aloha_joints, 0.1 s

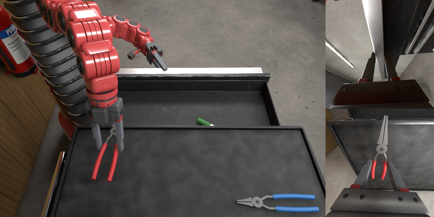R joints -42 23 30 9 6 -33 40, 722 -241 165, 22 -26 -94, 77 64 1, 47. L joints 58 -12 -22 27 52 -30 -22, 548 123 64, 95 -31 0, 0 0 -100, 24. Torso joints 757. Camera 1066 -356 745, -46 41 -79, 69 72 -3
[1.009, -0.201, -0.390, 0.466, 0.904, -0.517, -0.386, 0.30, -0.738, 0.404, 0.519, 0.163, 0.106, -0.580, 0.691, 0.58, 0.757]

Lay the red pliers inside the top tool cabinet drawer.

[1.001, -0.199, -0.390, 0.466, 0.904, -0.513, -0.381, 0.00, -0.734, 0.319, 0.580, 0.252, 0.454, -0.633, 0.643, 0.46, 0.758]
